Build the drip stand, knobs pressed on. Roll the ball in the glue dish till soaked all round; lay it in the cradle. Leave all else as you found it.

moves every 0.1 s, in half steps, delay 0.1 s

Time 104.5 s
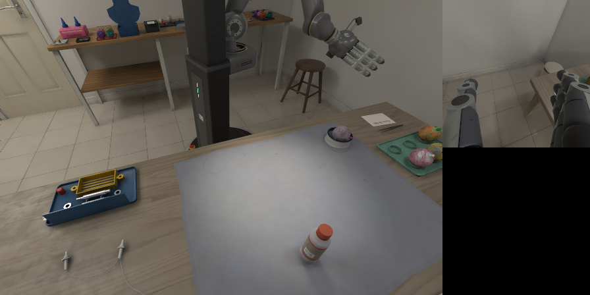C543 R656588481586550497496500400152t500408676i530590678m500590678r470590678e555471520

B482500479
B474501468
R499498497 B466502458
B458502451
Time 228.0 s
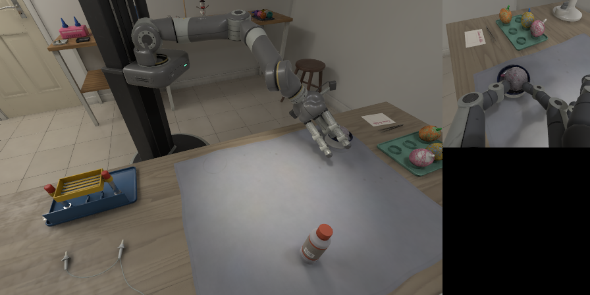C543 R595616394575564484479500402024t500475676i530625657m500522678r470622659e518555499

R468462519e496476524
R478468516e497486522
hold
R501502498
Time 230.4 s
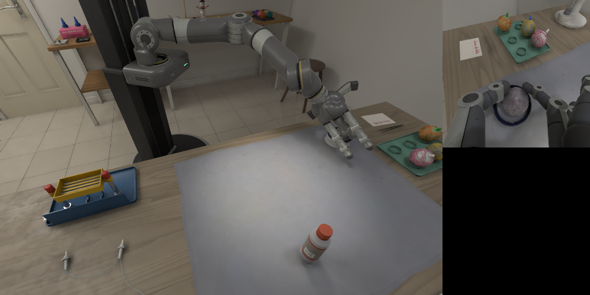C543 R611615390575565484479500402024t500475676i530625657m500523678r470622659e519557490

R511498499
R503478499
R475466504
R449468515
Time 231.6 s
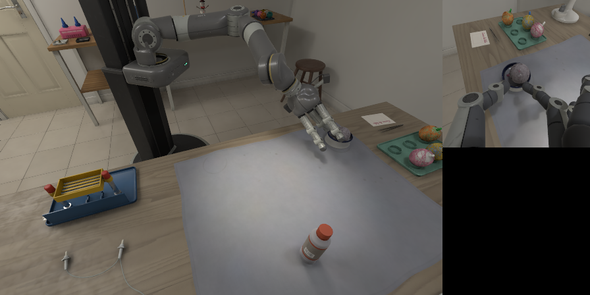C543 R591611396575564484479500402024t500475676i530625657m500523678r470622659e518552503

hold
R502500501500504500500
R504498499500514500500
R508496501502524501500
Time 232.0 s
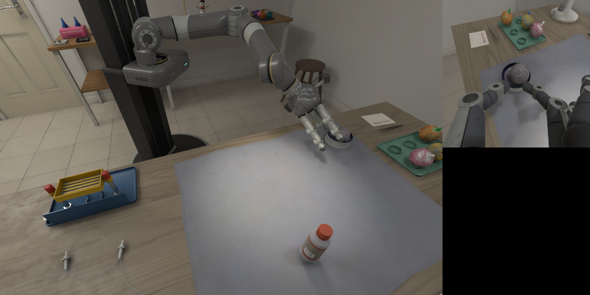C543 R591611396574564480474500403024t500475676i530625657m500523678r470622659e518552505

R510496501502530501500
R512494502501534503500
R513494500501536503500e491506541
R515494501501536503500e493512534
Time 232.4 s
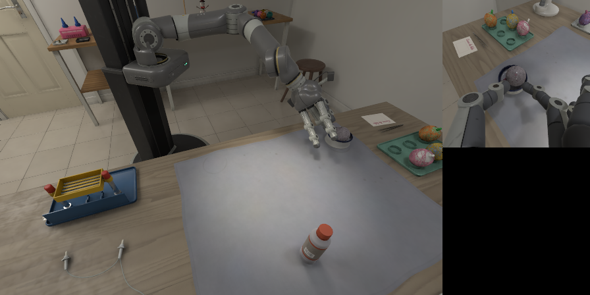C543 R594609396566566464451502413024t500475676i530625657m500523678r470622659e516552513

R515496501501534503500
R515496501499534502500
R513498500499536502500
R514496503502534501500
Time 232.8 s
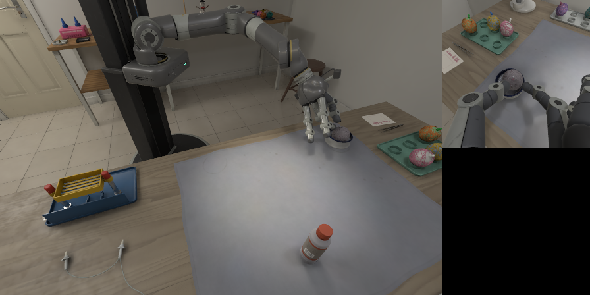C543 R596609395554567449430501428024t500475676i530625657m500523678r470622659e515553519

R515496501502534501500
R513498498502534501500
R515500499501536503500e503542492
R515500499501536503500e503550484
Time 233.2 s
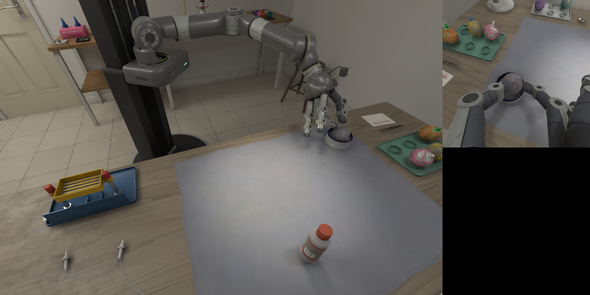C543 R599608395538569438414501449024t500475676i530625657m500523678r470622659e515558518

R515502499502534501500e507544473
R513502498502534501500e508536463
R514504496502536501500
R516504497502534501500
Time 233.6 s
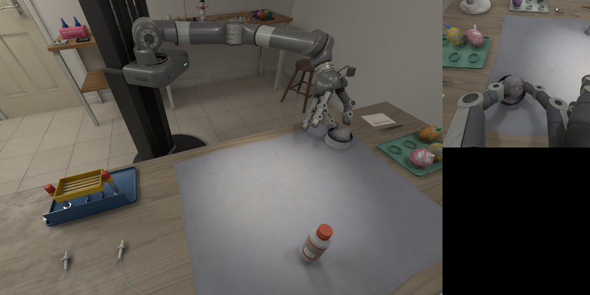C543 R602609395519570431404501474024t500475676i530625657m500523678r470622659e517567510

R513504498502534501500
R513504498502532501500
R511504497502526501500
R508504496502520501500
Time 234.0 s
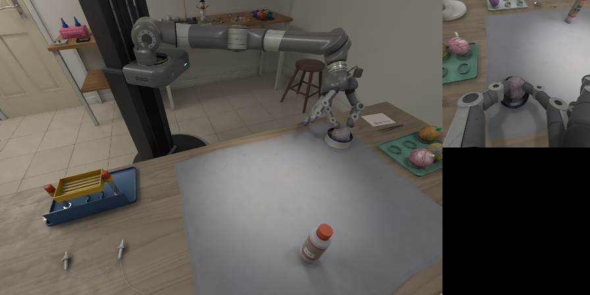C543 R604610394502570429400500498024t500475676i530625657m500523678r470622659e518567494

R504510499
R501516504
R501514515
R502510520
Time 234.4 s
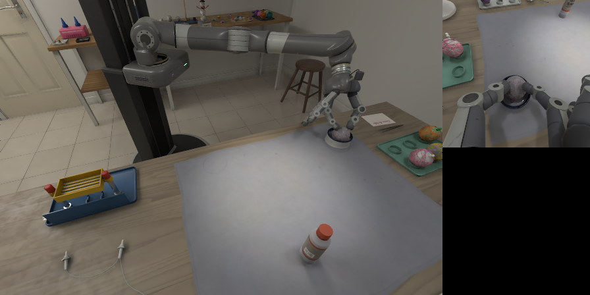C543 R605612396499571429400500502024t500475676i530625657m500523678r470622659e518568491

R502510520
R500512519
R499516515
R501510522
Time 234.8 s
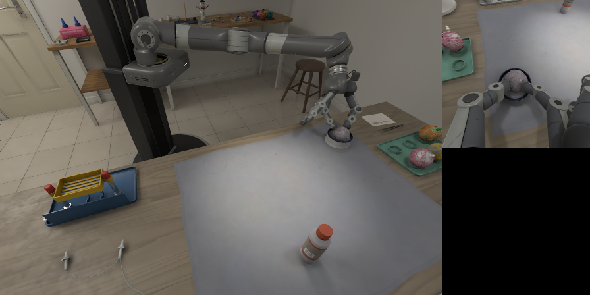C543 R605615400499571429400500502024t500475676i530625657m500523678r470622659e518569495

R503484543
R503464554
R503472537
hold
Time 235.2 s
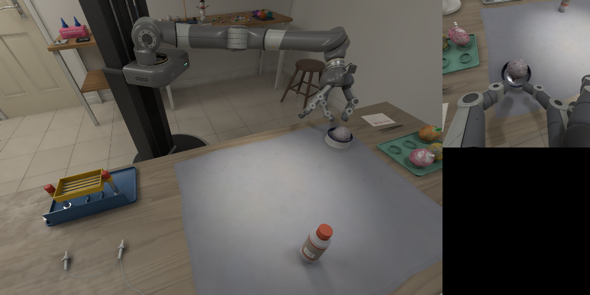C543 R606611409499571429400501501024t500475676i530625657m500523678r470622659e518567502

hold
hold
hold
hold
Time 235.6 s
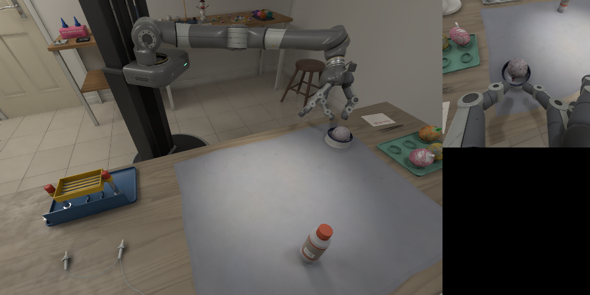C543 R606611408499571429400500501024t500475676i530625657m500523678r470622659e518567501

R500500500
hold
hold
hold
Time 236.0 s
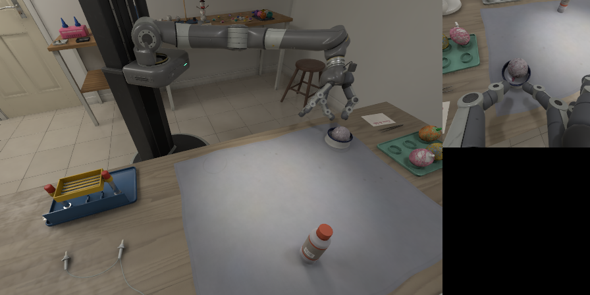C543 R606611408499571429400500502024t500475676i530625657m500523678r470622659e518567501

R499502491t500493500m500507500
R497506482t500485500m500516500
R496510473t500479500m500521500
R497512470e501510477
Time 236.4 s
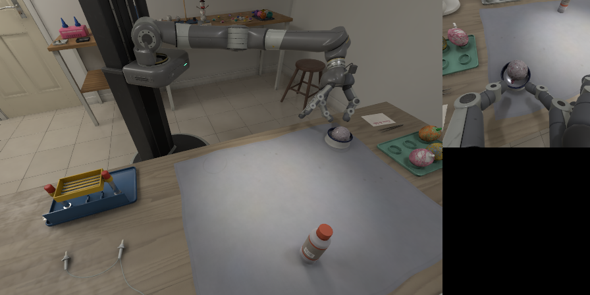C543 R605612405499571429400500502049t500464676i530625657m500535678r470622659e518568499

R496514461e502512469
R496516454500500500500
R499514460
R499512470
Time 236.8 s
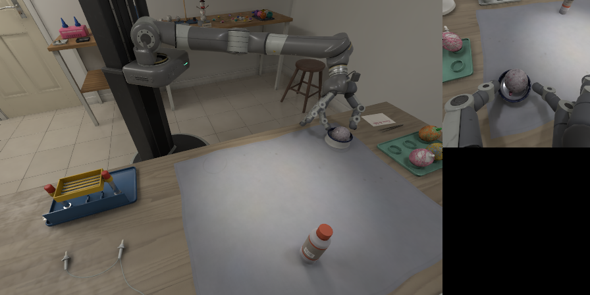C543 R605615396499571429400500502067t500454676i530625657m500544678r470622659e518569491

R499508478
R501506485
hold
hold
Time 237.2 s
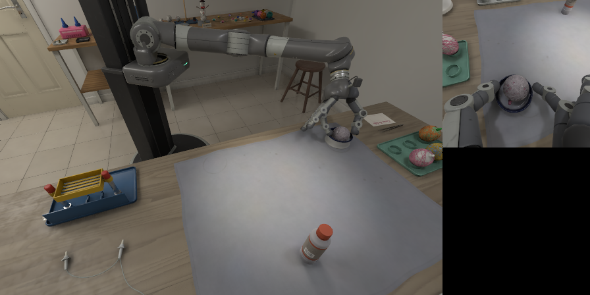C543 R604617392499571429400500502067t500454676i530625657m500544678r470622659e518569488

Rt500504500m500496500r500503498
R500500500t500505500m500495500
Rt500505500m500495500
Rt500505500m500495500
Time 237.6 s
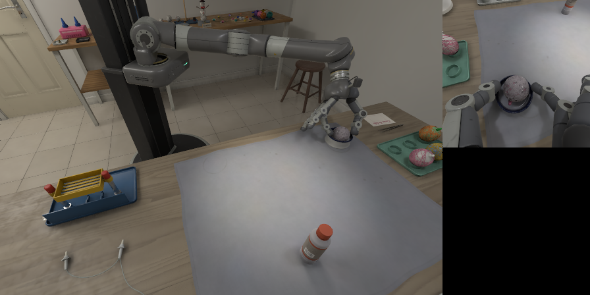C543 R605617393499571429400500502060t500457676i530625657m500540678r470624657e518569488

Rt500501500m500499500
Rt500503499i500497503m500496499r500497503
Rt500503500i500501500m500498500r500501500
Ri500498501m500496499r500498501
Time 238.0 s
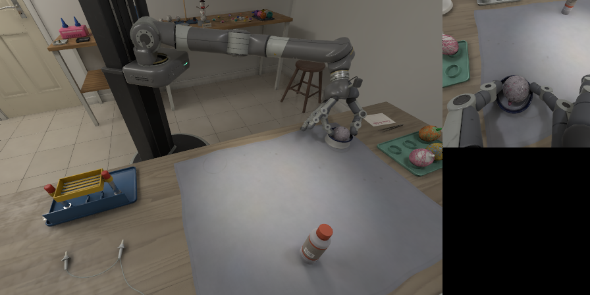C543 R605617393499571429400500502053t500460676i530624658m500537678r470624658e518569488

Rt500502500i500497502m500497500r500497502
Rt500502500i500496503m500496500r500496503
Rt500503500i500499501r500499501
hold
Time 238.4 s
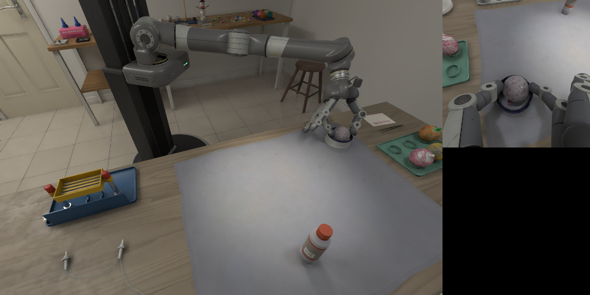C543 R605617393499571429400500502051t500461676i530616665m500535678r470616665e518569488

hold
hold
R500494500i500502498r500502498
R500488500t500501499m500498499
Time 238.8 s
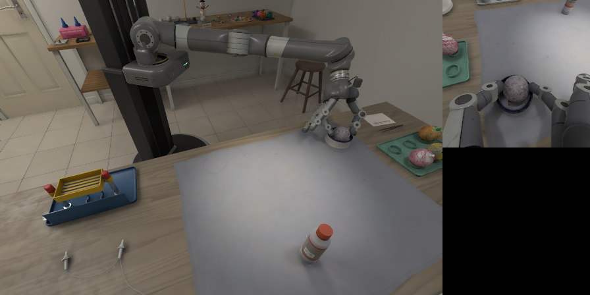C543 R605616393499571429400500502050t500462676i530619662m500535678r470619662e518569488

R500484500i500502498r500502498
R500480500i500504497r500504497
R500470500t500501500m500499500
R498464499t500502500m500497500
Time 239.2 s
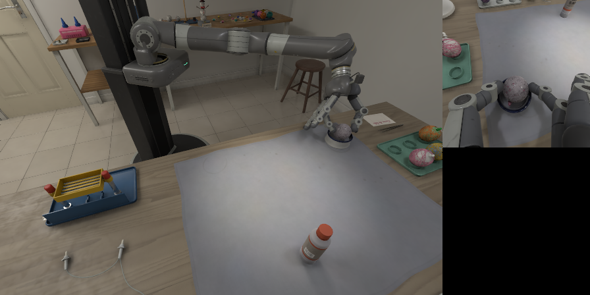C543 R605611393499571429400500502050t500462676i530618663m500535678r470618663e519567488

R498468499i500502498r500502498
R500476500
R500486500i500500499r500500499
hold
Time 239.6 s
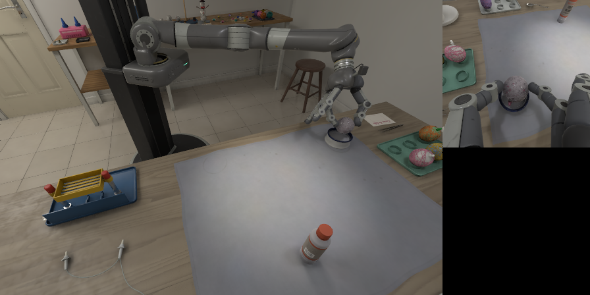C543 R604606393499571429400500502049t500462676i530617664m500535678r470617664e519564489

Rt500501500i500504497m500498500r500504497
Rm500499500
R498500499i500506495r500506495
R483496494i500504496r500504496
